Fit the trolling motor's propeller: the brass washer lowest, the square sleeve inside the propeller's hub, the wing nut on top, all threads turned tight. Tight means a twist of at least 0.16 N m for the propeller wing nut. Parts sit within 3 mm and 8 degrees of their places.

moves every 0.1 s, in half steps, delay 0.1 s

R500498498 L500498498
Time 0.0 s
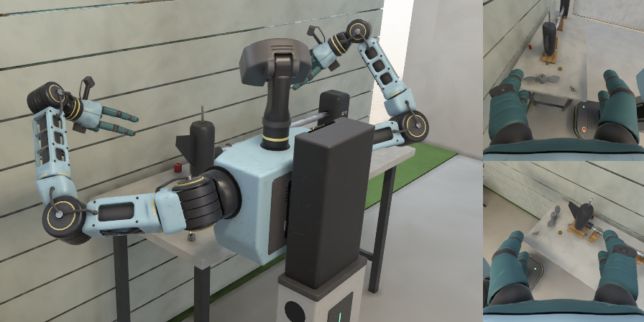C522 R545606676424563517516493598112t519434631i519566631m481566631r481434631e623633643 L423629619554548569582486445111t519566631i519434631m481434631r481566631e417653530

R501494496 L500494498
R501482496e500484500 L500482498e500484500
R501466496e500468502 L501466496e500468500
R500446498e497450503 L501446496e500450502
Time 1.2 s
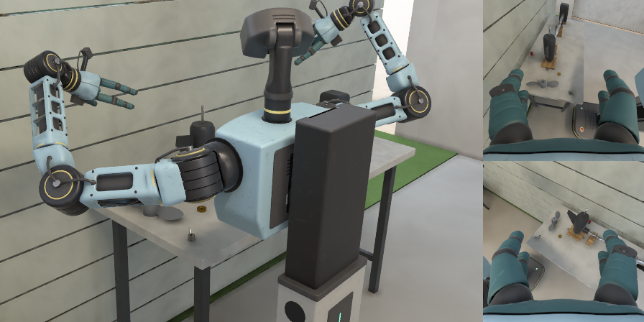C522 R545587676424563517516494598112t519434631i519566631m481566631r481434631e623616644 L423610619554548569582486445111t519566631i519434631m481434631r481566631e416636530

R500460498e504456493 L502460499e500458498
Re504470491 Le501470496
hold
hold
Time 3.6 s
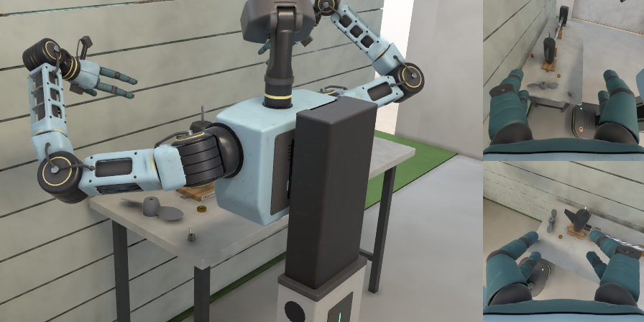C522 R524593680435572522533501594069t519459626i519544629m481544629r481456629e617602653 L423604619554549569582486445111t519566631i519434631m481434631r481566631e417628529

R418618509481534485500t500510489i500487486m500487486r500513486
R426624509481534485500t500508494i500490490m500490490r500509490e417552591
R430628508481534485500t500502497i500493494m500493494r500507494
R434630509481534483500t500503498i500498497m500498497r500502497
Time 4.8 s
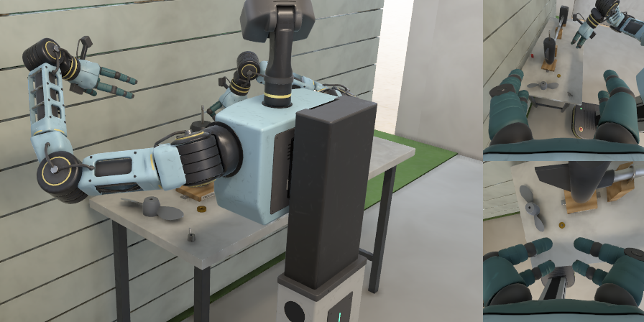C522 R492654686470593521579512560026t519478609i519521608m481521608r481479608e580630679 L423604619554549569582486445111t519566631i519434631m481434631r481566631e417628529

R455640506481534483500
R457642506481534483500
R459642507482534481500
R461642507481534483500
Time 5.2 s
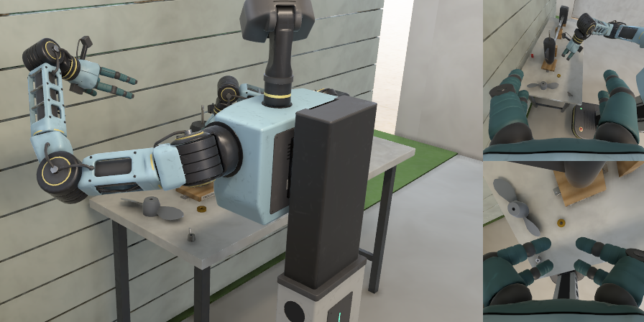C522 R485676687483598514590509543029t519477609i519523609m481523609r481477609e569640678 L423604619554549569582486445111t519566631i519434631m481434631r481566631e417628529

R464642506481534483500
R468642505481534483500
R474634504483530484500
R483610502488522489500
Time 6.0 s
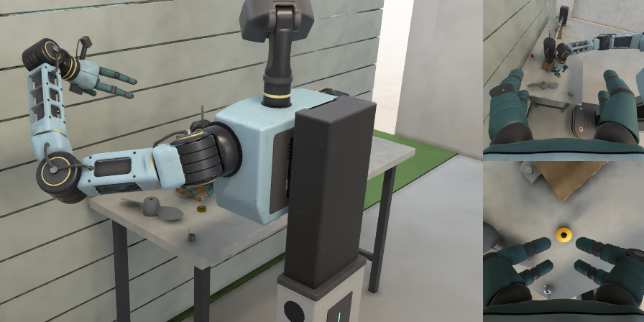C522 R477714688500600500599500516029t519477609i519523609m481523609r481477609e552652672 L423604619554548569582486445111t519566631i519434631m481434631r481566631e417628529

R500500498500500500500
hold
hold
hold
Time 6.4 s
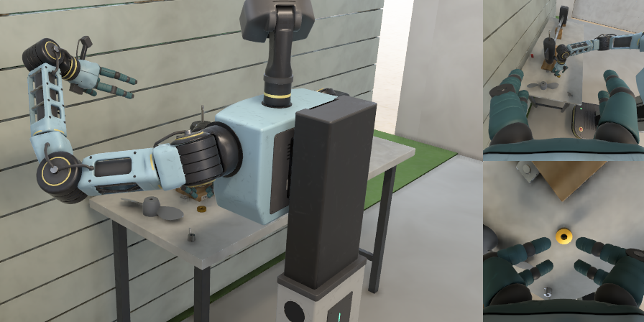C522 R477715688500600500599500515029t519477609i519523609m481523609r481477609e552653671 L423604619554548569582486445111t519566631i519434631m481434631r481566631e417628529

hold
hold
hold
R504498499
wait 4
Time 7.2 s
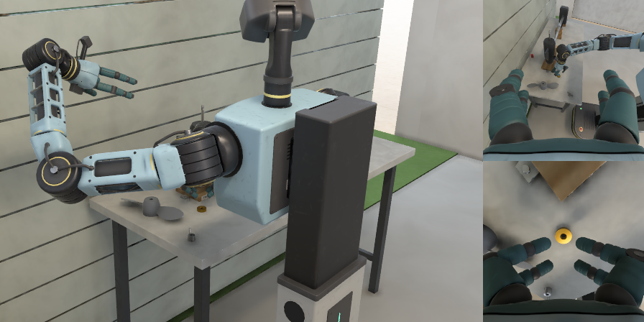C522 R477714688500600500599500515029t519477609i519523609m481523609r481477609e552653671 L423604619554548569582486445111t519566631i519434631m481434631r481566631e417628529

R502514500
R502532500
R502556500
R502568500
R502564500
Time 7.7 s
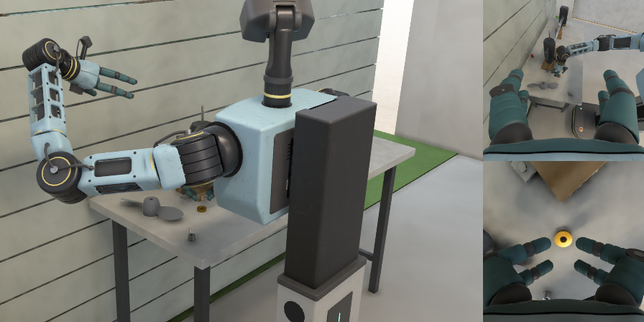C522 R477718689500600500599500515029t519477609i519523609m481523609r481477609e551654671 L423604619554548569582486445111t519566631i519434631m481434631r481566631e417628529

R502550499
R502528500
hold
hold
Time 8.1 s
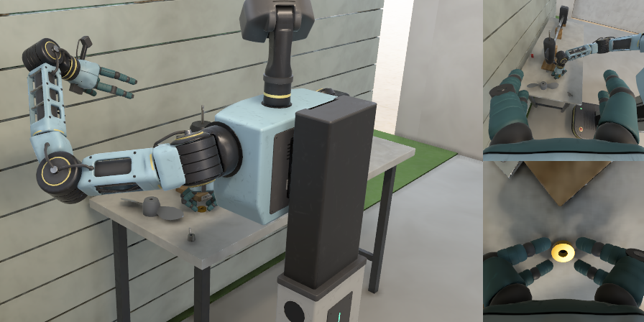C522 R478727689500600500599500515029t519477609i519523609m481523609r481477609e550656669 L423604619554548569582486445111t519566631i519434631m481434631r481566631e417628529

hold
hold
Rt500505500i500495500m500495500r500505500
hold
Rt500505500
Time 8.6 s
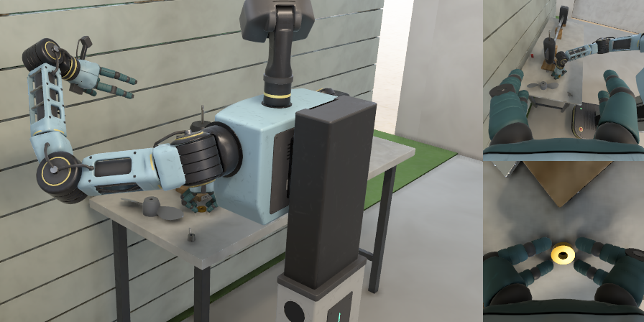C522 R478728689500600500599500515025t519479609i519521609m481521609r481479609e550656668 L423604619554548569582486445111t519566631i519434631m481434631r481566631e417628529

Rt500505500i500495500m500495500r500505500
Rt500505500i500495500m500495500r500505500
Rt500505500
Rt500505500i500495500m500495500r500505500
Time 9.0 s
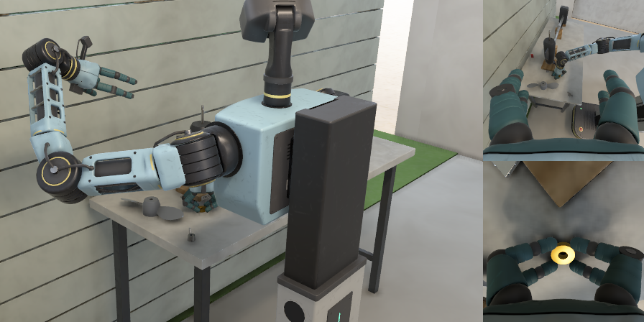C522 R478728689500600500599500515013t519486609i519515609m481515609r481485609e550656668 L423604619554548569582486445111t519566631i519434631m481434631r481566631e417628529

Rt500505500i500495500m500495500r500505500
Rt500505499m500498500
Rt500499500m500501500r500499500
R502500499t500501498i500498498m500498498r500502498
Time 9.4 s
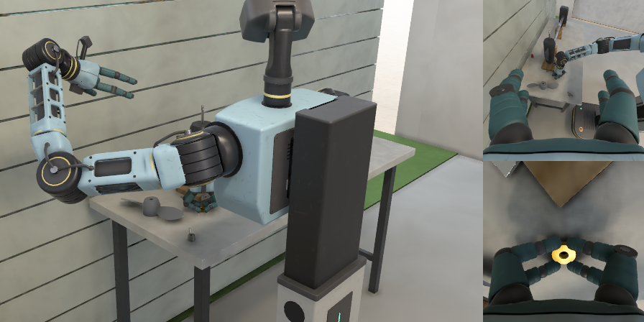C522 R478728689500600500599500515005t519490609i519511609m481513609r481488609e550656668 L423604619554548569582486445111t519566631i519434631m481434631r481566631e417628529

Rt500502497i500496496m500494496r500504496
Ri500497497m500494497r500505497
Rt500503499m500496498r500504498
R500492498502498500500i500498499
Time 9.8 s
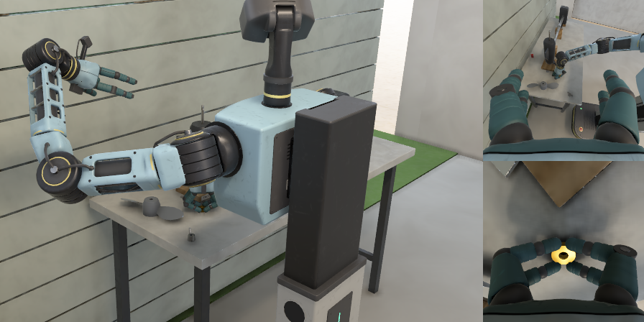C522 R478728689500600500599500515004t519490608i519510608m481511608r481489608e550656668 L423604619554548569582486445111t519566631i519434631m481434631r481566631e417628529

R502480499503498503500
R502458500508494508500
R504434501517488516500
R508412502524480522500e565482520
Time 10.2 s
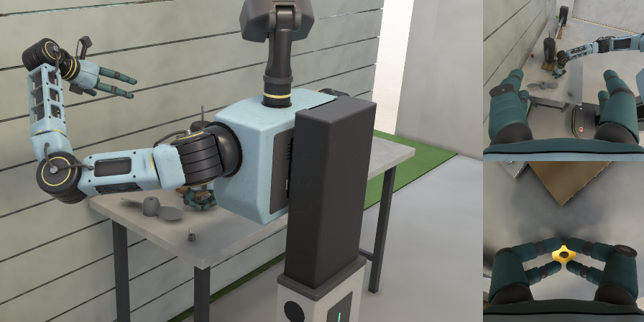C522 R478725689498600503599502517003t519491609i519510608m481511608r481489608e551655669 L422604619554548569582486445111t519566631i519434631m481434631r481566631e417628529

R510396502529476525500
R511382505531474526500t500502498i500496498m500496497r500504498
R512372509531472524500i500496497m500495496r500504497
R513362513530470520500
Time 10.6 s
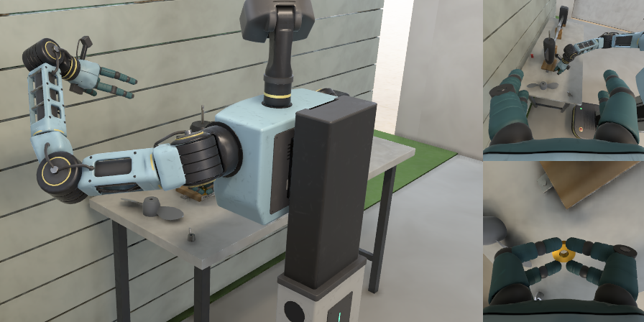C522 R478708690483597517595511530003t519491608i519510608m481511608r481489608e563652673 L423604619554548569582486445111t519566631i519434631m481434631r481566631e417628529

R513356515526468512500
R514352518518468502500
R514352520510468492500r500505497
R513352522502468484500
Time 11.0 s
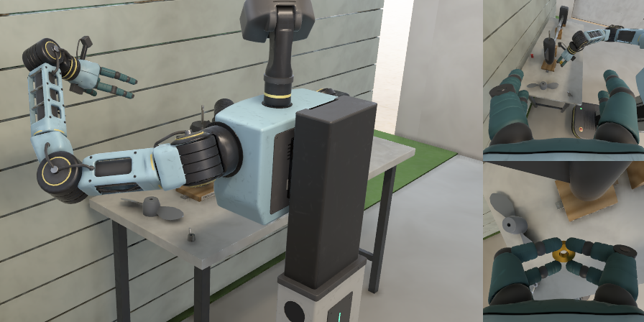C522 R480686693473593526587512547003t519491608i519510608m481511608r481489608e571643677 L423604619554548569582486445111t519566631i519434631m481434631r481566631e417628529

R511352523493468476500
R511356523484468472500
R509364521479468468500
R509374521475470465500e424428519
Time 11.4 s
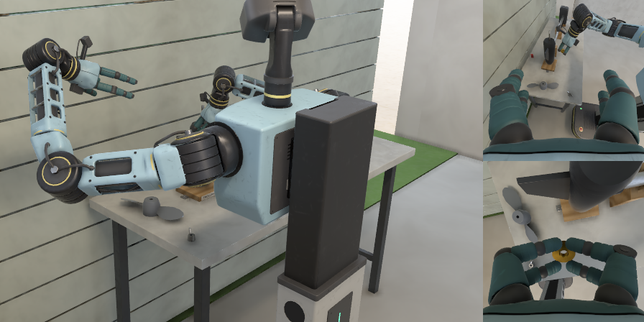C522 R482664696481596519579504561003t519491608i519510608m481511608r481489608e567635680 L423604619554548569582486445111t519566631i519434631m481434631r481566631e417628529

R510386519473472467500e422414517
R508402516476478472500e436414511
R509426512482486479500e453434505
R508452508491492488500e475454502
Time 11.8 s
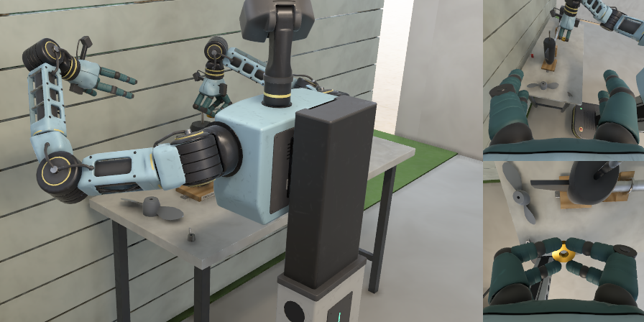C522 R483649699495600505570500571003t519491608i519510608m481511608r481489608e556624683 L423604619554548569582486445111t519566631i519434631m481434631r481566631e417628529

R505474503495496495500e484478500
R504488501e492490500
hold
hold
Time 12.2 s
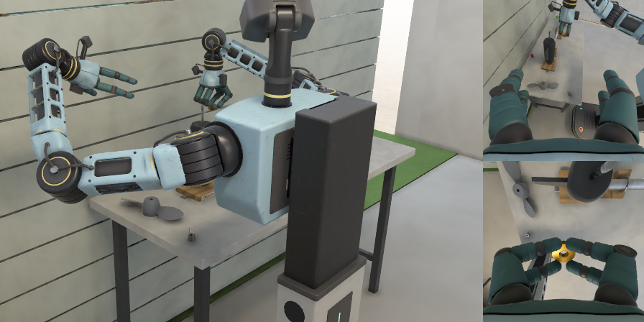C522 R484643700500600500568500574003t519491608i519510608m481511608r481489608e553618683 L423604619554548569582486445111t519566631i519434631m481434631r481566631e417628529

hold
B500499501
B501492505
B502479513
R504500501500500500500 B504463523
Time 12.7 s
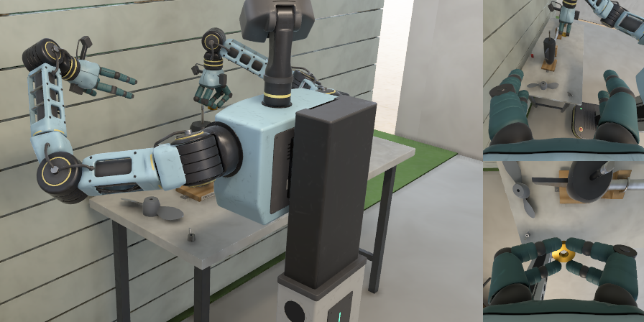C522 R484642700500600500567500574003t519491608i519510608m481511608r481489608e553618684 L423604619554548569582486445111t519566631i519434631m481434631r481566631e417628529

B505451531
B506445535
B506444536
B506447534
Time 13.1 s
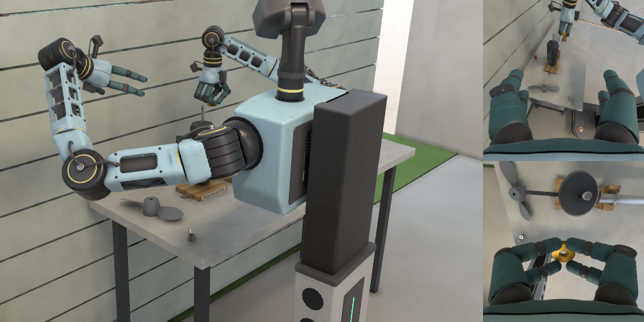C522 R483643712500600500561500579003t519491608i519510608m481511608r481489608e553618700 L429604626548549573587486452111t519566631i519434631m481434631r481566631e430628535

B505455528
B503469520
B502484510
R499496491
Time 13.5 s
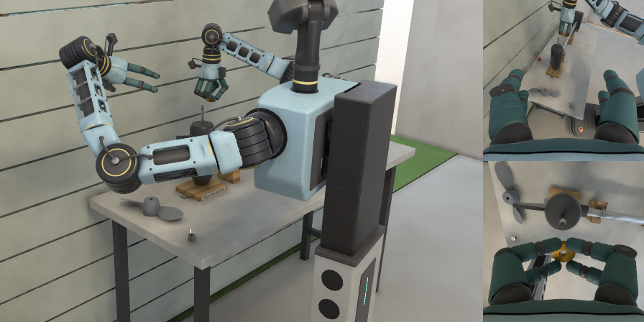C522 R481643723500600500555500584003t519491608i519510608m481511608r481489608e551618717 L434604633542549577590486459111t519566631i519434631m481434631r481566631e443628542

hold
hold
hold
hold
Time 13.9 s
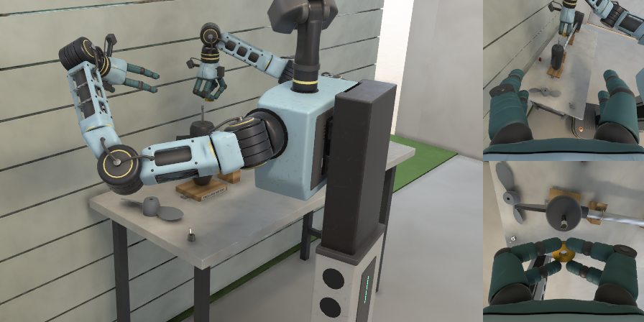C522 R480643722500600500554500584003t519491608i519510608m481511608r481489608e551618718 L434604632542548577591486460111t519566631i519434631m481434631r481566631e444628542

hold
hold
hold
hold
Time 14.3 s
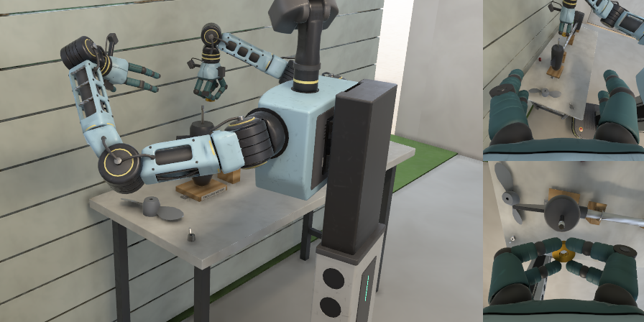C522 R481643723500600500554500584003t519491608i519510608m481511608r481489608e551618718 L434604633542549577591486460111t519566631i519434631m481434631r481566631e444628543

hold
hold
hold
hold
hold
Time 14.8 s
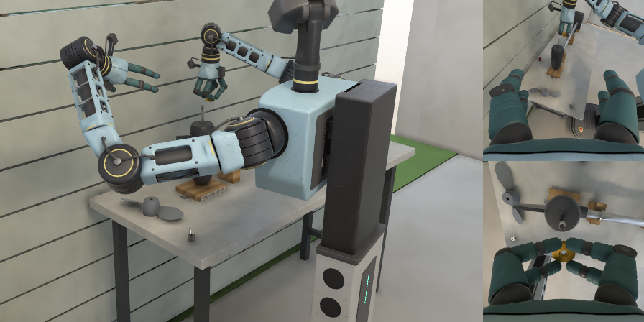C522 R481643723500600500554500584003t519491608i519510608m481511608r481489608e551618718 L434604633542548577591486460111t519566631i519434631m481434631r481566631e444628543

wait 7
R495504502
R484510506e486492496
R473516512e481486494
R466520518e477482492
R472520514e481484494
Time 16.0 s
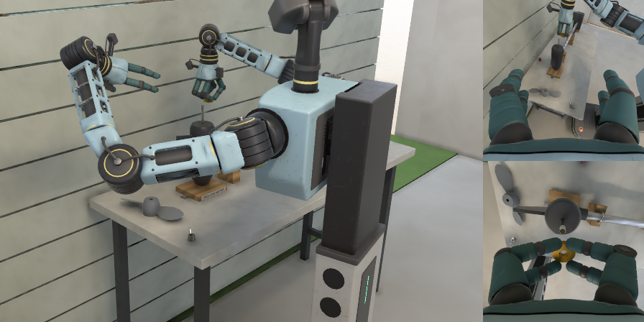C522 R479644724500600500554500584003t519491608i519510608m481511608r481489608e550617718 L434604633542548577591486460111t519566631i519434631m481434631r481566631e444628543

R483520510e486488496
R492516503e498490499
R498516499e500494500
R500516500e502496501
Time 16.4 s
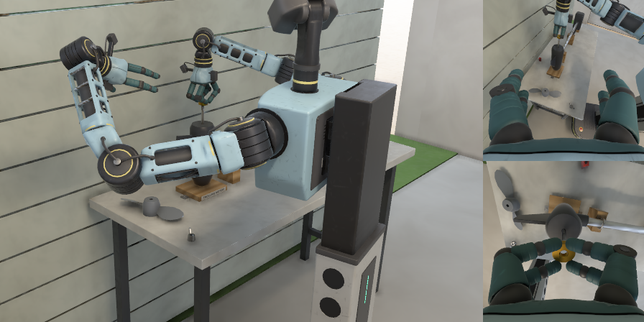C522 R475648726500600500554500584003t519491608i519510608m481511608r481489608e548615717 L434604633542548577591486460111t519566631i519434631m481434631r481566631e444628543

R503514499e504496502
hold
R503504499
hold
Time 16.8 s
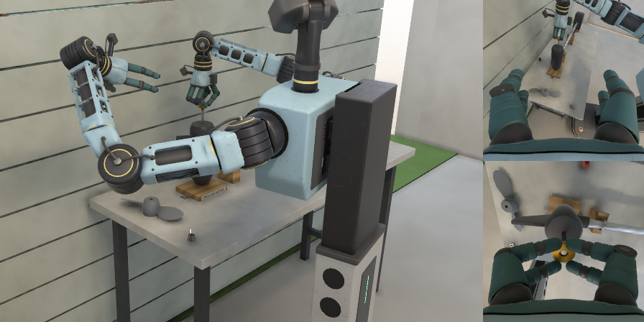C522 R475650726500600500554500584003t519491608i519510608m481511608r481489608e549614717 L434604633542548577591486460111t519566631i519434631m481434631r481566631e444628543

hold
hold
R502510496
R502522496
R503542497
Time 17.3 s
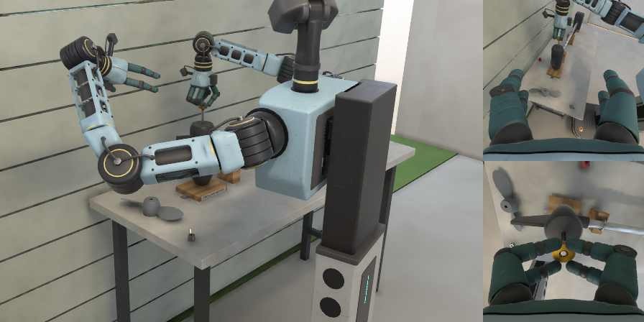C522 R475650726500600500554500584003t519491608i519510608m481511608r481489608e549614718 L434604633542548577591486460111t519566631i519434631m481434631r481566631e444628543

R503556499
R503562499t500501500i500497499
R503560499t500502500r500505496
R503546499
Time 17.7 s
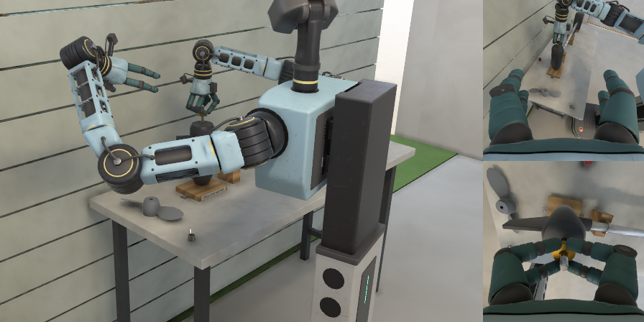C522 R475658726500600500554500584003t519491608i519510608m481511608r481489608e550617718 L434604633542548577591486460111t519566631i519434631m481434631r481566631e444628543

R503532499
hold
Rt500502498
hold
